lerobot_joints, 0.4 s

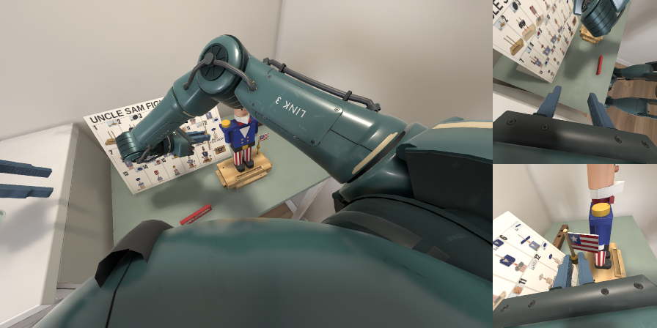R joints 98 -13 -135 64 -98 107 145, 527 -112 202, 25 -88 -41, -96 -28 1, 13. L joints 115 67 -117 102 -53 63 -57, 461 250 283, 10 -56 -82, -99 -16 -1, 51. Torso joints 394. Base. Head -29 52. Camera 96 -36 575, 54 -30 -78, -48 -88 0
{"right_j1.pos": 97.8, "right_j2.pos": -13.0, "right_j3.pos": -134.7, "right_j4.pos": 64.4, "right_j5.pos": -98.2, "right_j6.pos": 107.3, "right_j7.pos": 144.6, "right_grip.pos": 11, "left_j1.pos": 115.1, "left_j2.pos": 67.3, "left_j3.pos": -116.6, "left_j4.pos": 102.0, "left_j5.pos": -53.4, "left_j6.pos": 63.1, "left_j7.pos": -56.5, "left_grip.pos": 46, "t1.pos": 393.8, "forward.pos": 0.0, "left.pos": 0.0, "turn_left.pos": 0.0, "pan.pos": -28.7, "tilt.pos": 51.6}

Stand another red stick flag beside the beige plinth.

{"right_j1.pos": 87.1, "right_j2.pos": -12.2, "right_j3.pos": -136.3, "right_j4.pos": 69.5, "right_j5.pos": -105.4, "right_j6.pos": 109.2, "right_j7.pos": 155.2, "right_grip.pos": 1, "left_j1.pos": 114.4, "left_j2.pos": 67.4, "left_j3.pos": -115.9, "left_j4.pos": 102.0, "left_j5.pos": -53.6, "left_j6.pos": 63.3, "left_j7.pos": -56.5, "left_grip.pos": 46, "t1.pos": 394.5, "forward.pos": -0.1, "left.pos": -0.2, "turn_left.pos": 0.0, "pan.pos": -28.6, "tilt.pos": 51.6}
